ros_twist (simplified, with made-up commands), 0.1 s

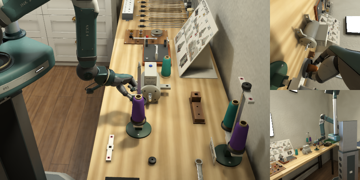R 390 358 122, 75 7 -66, -7 100 3, 9, tips 15 31 124, 15 65 125, 6 45 62. Base. Camera 914 -401 848, -46 65 -60, 81 58 0

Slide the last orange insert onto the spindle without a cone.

twist: {linear: {x: 0.000, y: 0.000, z: 0.000}, angular: {x: 0.00, y: 0.00, z: 0.00}}
gripper: {position: 0.009}
thumb: {thumb_x: 0.000, thumb_y: -0.036, thumb_z: 0.005}
index: {index_x: -0.005, index_y: 0.035, index_z: 0.005}
middle: {middle_x: 0.000, middle_y: 0.000, middle_z: 0.000}
cmd_vel: {linear: {x: 0.000, y: 0.000}, angular: {z: 0.00}}
